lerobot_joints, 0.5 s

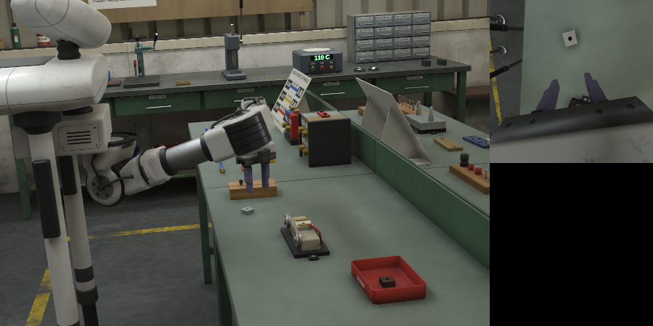R joints 28 109 -86 113 109 -87 142, 618 225 102, 0 -1 -100, 84 55 -1, 49. Torso joints 589. Base. Camera 387 -1581 675, 11 96 -27, 99 -12 -5
{"j1.pos": 28.0, "j2.pos": 109.3, "j3.pos": -86.3, "j4.pos": 113.2, "j5.pos": 109.4, "j6.pos": -86.6, "j7.pos": 142.1, "grip.pos": 44, "t1.pos": 588.6, "forward.pos": 0.0, "left.pos": 0.0, "turn_left.pos": 0.0}

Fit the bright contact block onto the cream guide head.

{"j1.pos": 18.1, "j2.pos": 106.7, "j3.pos": -91.3, "j4.pos": 112.5, "j5.pos": 105.3, "j6.pos": -82.8, "j7.pos": 148.0, "grip.pos": 48, "t1.pos": 589.3, "forward.pos": -0.2, "left.pos": -0.1, "turn_left.pos": 0.0}
